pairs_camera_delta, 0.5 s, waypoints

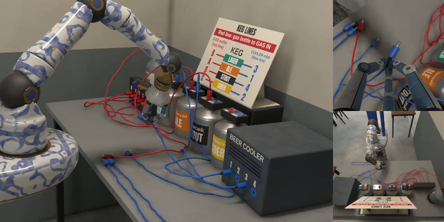R -66 26 1609, -33 75 57, 63 -28 72, 3, tips 0 -13 148, 4 5 147, -9 6 147. Base. Camera 1478, 6 -94 -33

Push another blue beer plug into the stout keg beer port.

position x=+46 y=-113 z=-30 rotation rx=+10.5 ry=-15.6 rz=-34.6 grip=-3 thumb thumb_x=+0 thumb_y=+8 thumb_z=-4 index index_x=-7 index_y=-7 index_z=-5 middle middle_x=+7 middle_y=-5 middle_z=-4 | base forward=+0 left=+0 turn_left=+0.0
